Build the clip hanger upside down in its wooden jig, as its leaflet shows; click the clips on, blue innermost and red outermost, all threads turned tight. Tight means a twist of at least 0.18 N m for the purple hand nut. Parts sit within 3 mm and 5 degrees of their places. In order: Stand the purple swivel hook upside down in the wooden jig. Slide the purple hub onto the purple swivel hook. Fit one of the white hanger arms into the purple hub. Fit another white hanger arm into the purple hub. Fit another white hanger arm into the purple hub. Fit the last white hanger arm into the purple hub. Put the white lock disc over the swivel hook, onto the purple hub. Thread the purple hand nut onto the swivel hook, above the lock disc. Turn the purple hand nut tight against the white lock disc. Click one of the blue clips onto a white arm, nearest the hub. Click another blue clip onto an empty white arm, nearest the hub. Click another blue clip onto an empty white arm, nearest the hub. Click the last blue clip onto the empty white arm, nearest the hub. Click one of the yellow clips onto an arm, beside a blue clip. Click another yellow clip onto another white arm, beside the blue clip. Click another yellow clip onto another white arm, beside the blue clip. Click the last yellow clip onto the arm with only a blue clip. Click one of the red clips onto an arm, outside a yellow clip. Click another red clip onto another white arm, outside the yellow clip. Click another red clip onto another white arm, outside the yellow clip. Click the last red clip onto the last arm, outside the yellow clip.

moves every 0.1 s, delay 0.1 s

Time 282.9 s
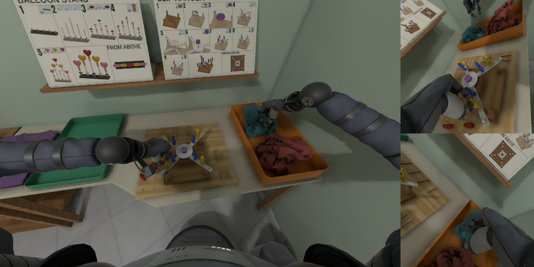C549 R571607357500600500468500595007t515531625i516563626m506544574r490540566l479539560e629569271 L464621314502600502442503419000t515464625i516444626m507455563r490458556l478459551e372560272 E500549

L500503500
L500506500
L499508500
L499510500
L499511500
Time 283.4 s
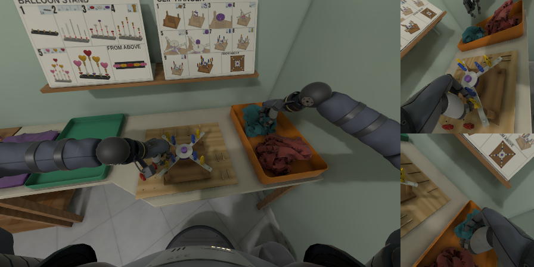C549 R571607357500600500468500595007t515531625i516563626m506544574r490540566l479539560e628569272 L464621315502600503442504419000t515464624i516444626m507455563r490458556l478459551e372560273 E500549

L499511500
hold
hold
L499507500
L499504500
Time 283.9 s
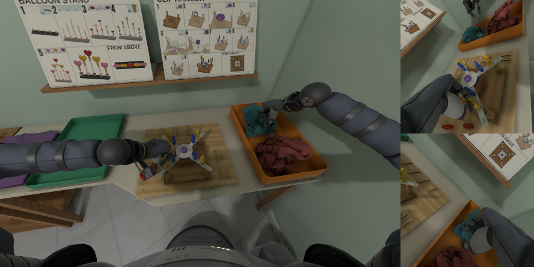C549 R571607357500600500468500595007t515531625i516563626m506544574r490540566l479539560e628569272 L464622315502600504442504419001t515465625i516444626m507455563r490458556l478459551e372561273 E500549

L499502500
L499500500
L499500500
hold
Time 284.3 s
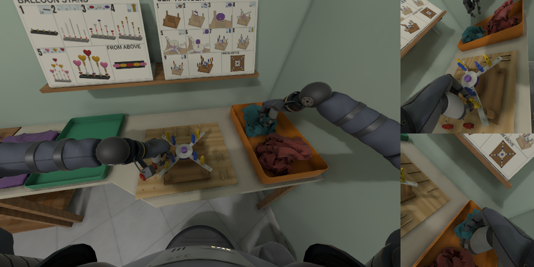C549 R571607357500600500468500595007t515531625i516563626m506544574r490540566l479539560e628569271 L464621314502600503442503419001t515465625i516444626m507455563r490458556l478459551e372560272 E500549

hold
Lt500492498i501507498
Lt500499500i500500501
Lt500501500i500499500
Lt500503500i500498499
Lt500504500i500497499
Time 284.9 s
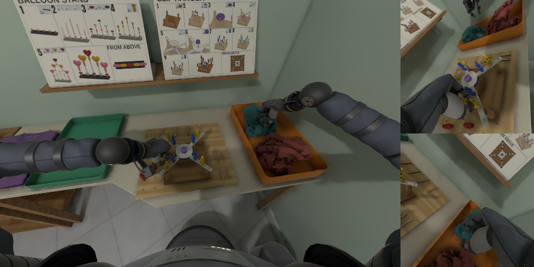C549 R571607357500600500468500595007t515531625i516563626m506544574r490540566l479539560e628569271 L464621314502600503442503419003t515466625i516442627m507455563r490458556l478459551e372560272 E500549

L500500500t500505499i499490499m500500502r500501502l500501501
Lt500503500i499493499m500503504r500503503l501503503
Lt500500499i499497499m500501504r500501506l501502505
Lt500499500i500501500m499501507r500501504
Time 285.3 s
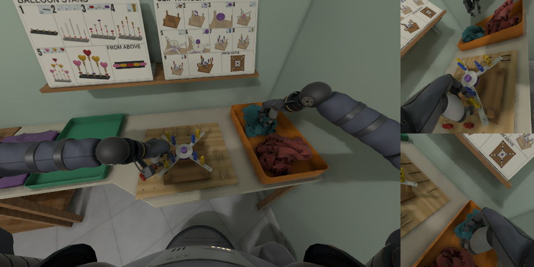C549 R571607357500600500468500595007t515531625i516563626m506544574r490540566l479539560e629569271 L464621314502600502442503419011t515471624i515435626m507456565r490459558l478460552e372560272 E500549

Lr500500503
Lm500499504r500500502l500500502
Lm500500502r500500502
L500495500m500500502r500500502l500500502
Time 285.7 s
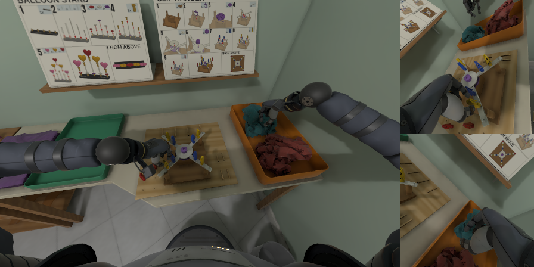C549 R571607357500600500468500595007t515531625i516563626m506544574r490540566l479539560e629569271 L464621314502600502442503419009t515470624i515435626m506457571r490460562l479461556e372560272 E500549

L500488500m500500502r500500502
L499482500500501500500m500500502r500500502l501500502
L497480501500504501500
L490490505500510501500
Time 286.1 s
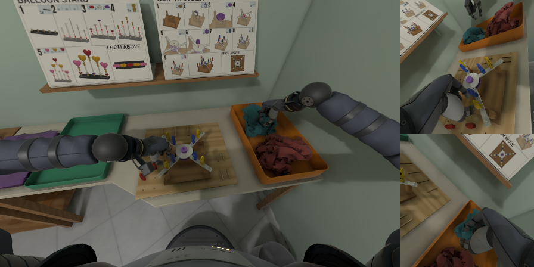C549 R571607357500600500468500595007t515531625i516563626m506544574r490540566l479539560e629569271 L464618314502600503442503419009t515470624i515436626m506456573r490460565l478461558e371558271 E500549

L481509509499519501500e490493482
L475521512499525501500e491494483
L474522514499526500500
L475522513499526500500
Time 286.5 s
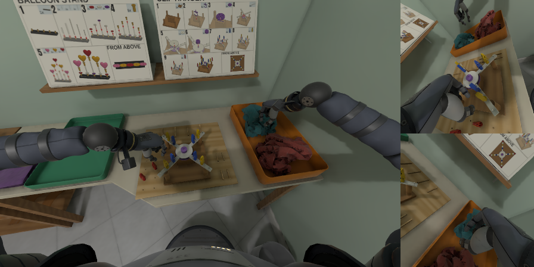C549 R571607357500600500468500595007t515531625i516563626m506544574r490540566l479539560e628569271 L457619318500600501423501436009t515470624i515436626m506457574r490460566l479461559e368555265 E500549

L476523513500526501500
L476524513500527501500
L479525511500524500500
L488526506500514500500
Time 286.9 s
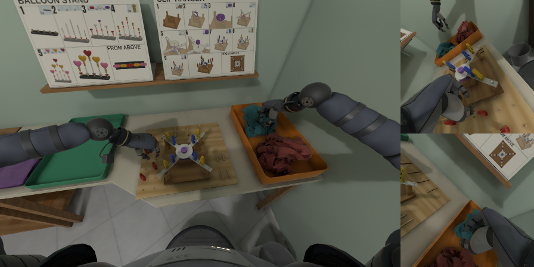C549 R571607357500600500468500595007t515531625i516563626m506544574r490540566l479539560e628569271 L446629323500600500404500470009t515470624i515436626m506457574r490460566l479461559e368558266 E500549

L496523501500506500500
L499512499
L500503500
hold
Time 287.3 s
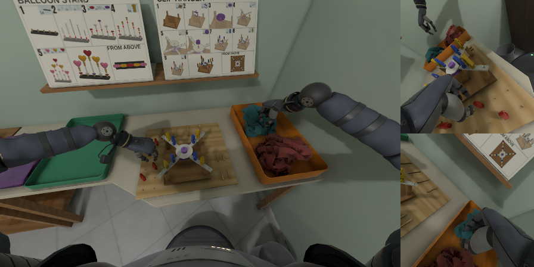C549 R571607357500600500468500595007t515531625i516563626m506544574r490540566l479539560e629569271 L443638325500600500401500484009t515470624i515436626m506457574r490460566l479461559e370561268 E500549

hold
L501508500
L502516499500499500500
L501520499
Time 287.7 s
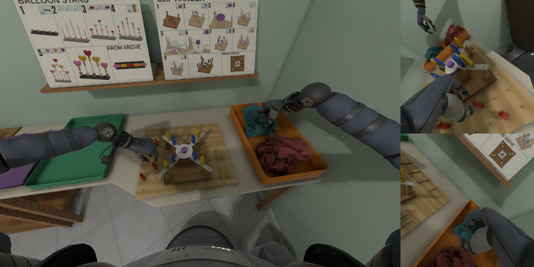C549 R571607357500600500468500595007t515531625i516563626m506544574r490540566l479539560e629569271 L443639325500600500401500483009t515470624i515436626m506457574r490460566l479461559e370562269 E500549

L500518500e503504505
L500511500
hold
L500501499
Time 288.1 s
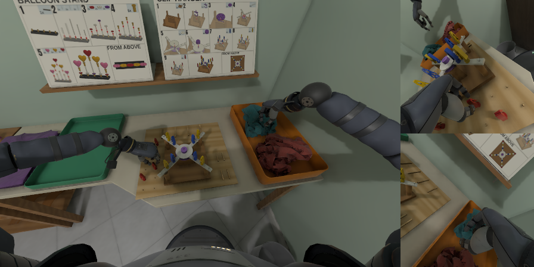C549 R571607357500600500468500595007t515531625i516563626m506544574r490540566l479539560e629569271 L443646325500600500402500483009t515470624i515436626m506457574r490460566l479461559e372564271 E500549

hold
hold
hold
Lt500495500i500507500
hold
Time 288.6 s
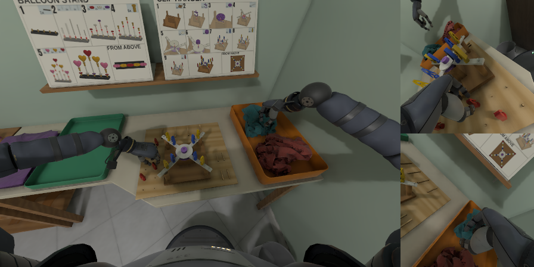C549 R571607357500600500468500595007t515531625i516563626m506544574r490540566l479539560e629569271 L443646325500600500402500483009t515470624i515436626m506457574r490460566l479461559e371564271 E500549

Lt500495500i501508500
Lt500495500i501507500
Lt501497499i501505498
Lt501492497i502509496m500500498r500500498l500500499
